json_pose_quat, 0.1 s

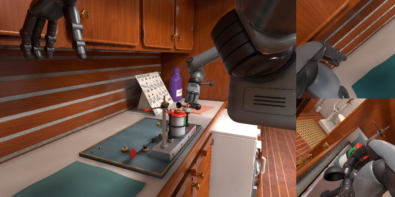R 372 -362 134, 10 25 -96, -26 94 22, 0, tips 17 37 107, 24 51 109, 6 44 66, -13 42 59. L 428 334 398, 1 0 -100, -100 0 -1, 96, tips 17 13 122, 29 -106 123, 6 -107 125, -18 -107 121. Base. Camera 47 630 390, 49 -85 -20, -87 -50 -1
{"right": {"position": [0.372, -0.362, 0.134], "rotation": [0.066, -0.123, 0.983, 0.118], "gripper": 0.000, "thumb": [0.017, 0.037, 0.107], "index": [0.024, 0.051, 0.109], "middle": [0.006, 0.044, 0.066], "ring": [-0.013, 0.042, 0.059]}, "left": {"position": [0.428, 0.334, 0.398], "rotation": [0.001, -0.707, 0.707, -0.003], "gripper": 0.096, "thumb": [0.017, 0.013, 0.122], "index": [0.029, -0.106, 0.123], "middle": [0.006, -0.107, 0.125], "ring": [-0.018, -0.107, 0.121]}, "base": [0.000, 0.000, 0.000]}

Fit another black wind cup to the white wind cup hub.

{"right": {"position": [0.379, -0.367, 0.134], "rotation": [0.039, -0.308, 0.943, 0.124], "thumb": [0.018, 0.042, 0.105], "index": [0.024, 0.047, 0.106], "middle": [0.006, 0.044, 0.065], "ring": [-0.013, 0.042, 0.058]}, "left": {"position": [0.429, 0.335, 0.398]}}
